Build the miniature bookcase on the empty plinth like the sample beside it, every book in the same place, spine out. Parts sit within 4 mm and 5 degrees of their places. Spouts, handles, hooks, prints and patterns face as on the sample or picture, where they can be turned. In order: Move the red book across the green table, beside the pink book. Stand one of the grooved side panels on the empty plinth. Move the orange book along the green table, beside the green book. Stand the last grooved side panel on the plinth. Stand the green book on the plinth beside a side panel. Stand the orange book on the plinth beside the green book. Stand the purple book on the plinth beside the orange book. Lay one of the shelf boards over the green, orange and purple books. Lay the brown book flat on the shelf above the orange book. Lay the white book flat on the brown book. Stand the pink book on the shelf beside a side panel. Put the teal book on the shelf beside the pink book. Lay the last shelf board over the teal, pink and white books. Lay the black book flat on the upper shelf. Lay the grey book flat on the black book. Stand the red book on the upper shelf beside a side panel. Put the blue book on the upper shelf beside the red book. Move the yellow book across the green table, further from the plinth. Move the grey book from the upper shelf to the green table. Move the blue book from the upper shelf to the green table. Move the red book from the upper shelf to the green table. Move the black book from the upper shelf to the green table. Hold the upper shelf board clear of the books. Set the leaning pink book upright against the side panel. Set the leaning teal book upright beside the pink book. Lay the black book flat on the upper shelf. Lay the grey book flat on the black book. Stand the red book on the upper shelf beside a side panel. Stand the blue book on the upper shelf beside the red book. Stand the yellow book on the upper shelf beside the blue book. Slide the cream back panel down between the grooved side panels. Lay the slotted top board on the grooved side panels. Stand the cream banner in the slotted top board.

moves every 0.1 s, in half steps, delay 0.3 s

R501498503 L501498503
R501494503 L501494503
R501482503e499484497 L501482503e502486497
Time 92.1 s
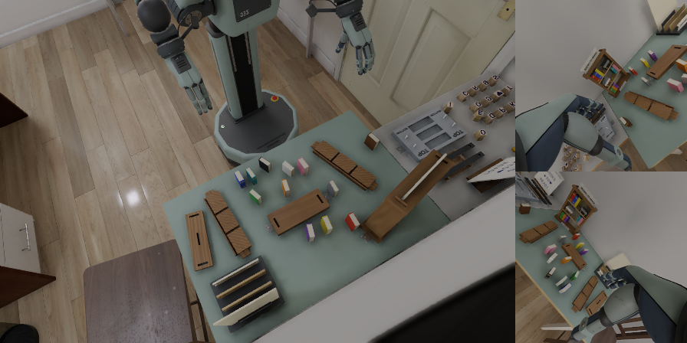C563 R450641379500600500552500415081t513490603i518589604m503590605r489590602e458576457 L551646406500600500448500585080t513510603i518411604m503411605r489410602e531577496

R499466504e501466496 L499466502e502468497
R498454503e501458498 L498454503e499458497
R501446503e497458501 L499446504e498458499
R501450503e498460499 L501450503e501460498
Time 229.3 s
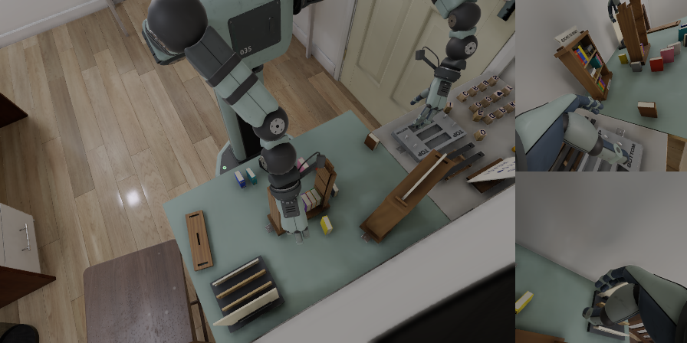C563 R510668297512599505511503401034t512517605i520563605m505566605r492534555e462572353 L605688389470595503513501599075t513505605i520417605m505416605r492466555e600615470

R416536467484464526500i500498500m500499500
R411556472485466524500t501507498i500496499m500497499r500500499
R415574478486474518500t500501500i500499500m500498500r500500501
R420586481486482513500
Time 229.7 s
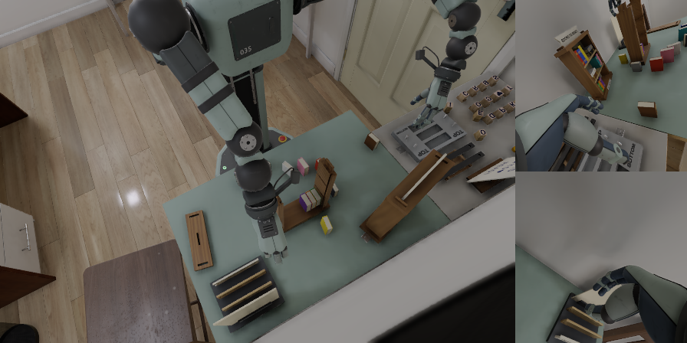C563 R497665286502600495524495403023t512522605i520557606m505558605r492534555e455570351 L605688389470595503513501599075t513505605i520417605m505416605r492466555e600615470

R429594485487488507500r500500501
R438596485489492503500
R458584480494494503500
R476570476495496502500
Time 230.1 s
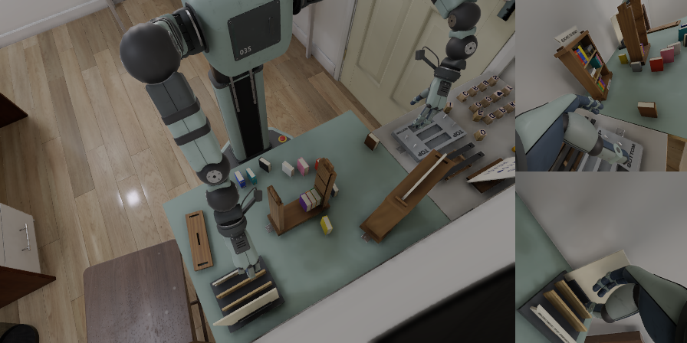C563 R477683279489598482545489412018t512524604i520555605m505555605r492534556e450578344 L605688389470595503513501599075t513505605i520417605m505416605r492466555e600615470

R495548479
R503528486
R504510493
hold
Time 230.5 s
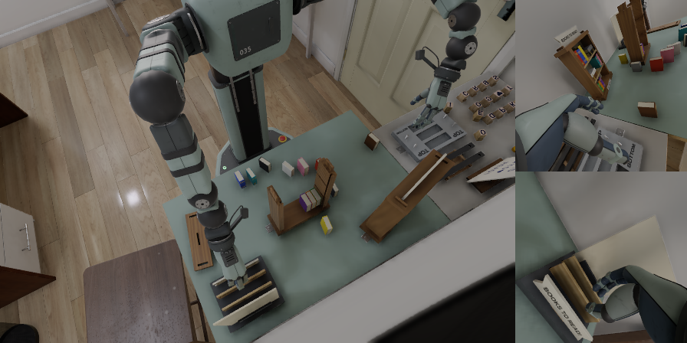C563 R469700274488597477549485414019t512524605i520555606m505555605r492534556e448594335 L605688389470595503513501599075t513505605i520417605m505416605r492466555e600615470

hold
hold
hold
R499508497
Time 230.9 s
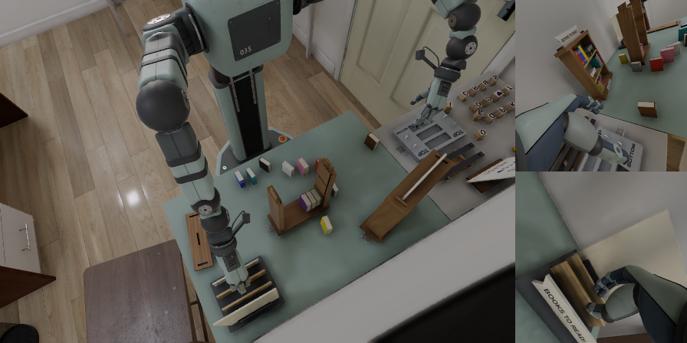C563 R470704272489597477549485414019t512524605i520555606m505555605r492534556e449598334 L605688389470595503513501599075t513505605i520417605m505416605r492466555e600615470

R503516495502500501500
R503526495
R501532494
R499530497500502500500
R497520501
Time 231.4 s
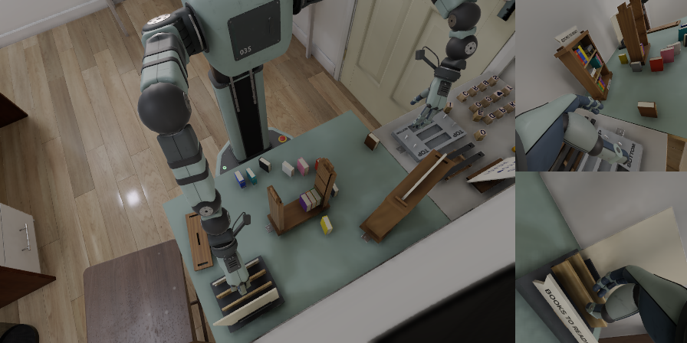C563 R470705272489597477549485414019t512524605i520555606m505555605r492534556e449600334 L605688389470595503513501599075t513505605i520417605m505416605r492466555e600615470

R499510502
R499502502
hold
hold
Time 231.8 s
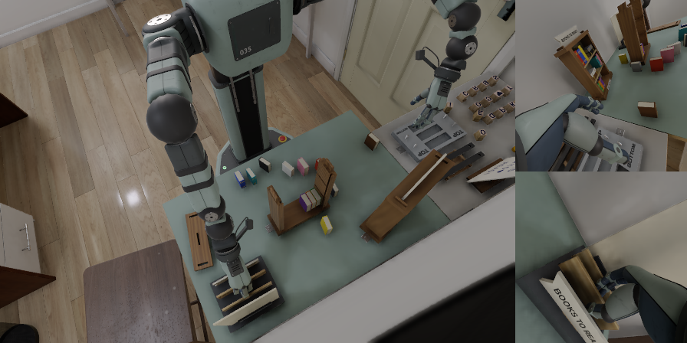C563 R471711271488597478548486413019t512524605i520555606m505555605r492534556e450606333 L605688389470595504513501599075t513505605i520417605m505416605r492466555e600615470

Rt500503500i500498500m500499500
Rt500506500i500494500m500495500
hold
Rt500506500i500494500m500495500
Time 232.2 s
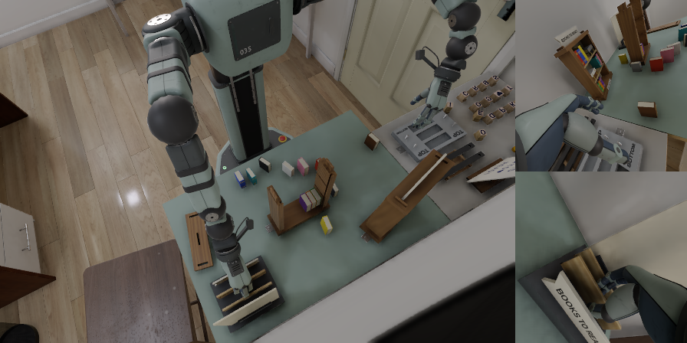C563 R471712271488597478548486413019t512524605i520555606m505555605r492534556e450606332 L605688389470595503513501599075t513505605i520417605m505416605r492466555e600615470

Rt500505500i500494500m500495500
Rt500505500i500494500m500495500
Rt500504500i500495500m500495500
R497500501t500503499i499497499m500499500
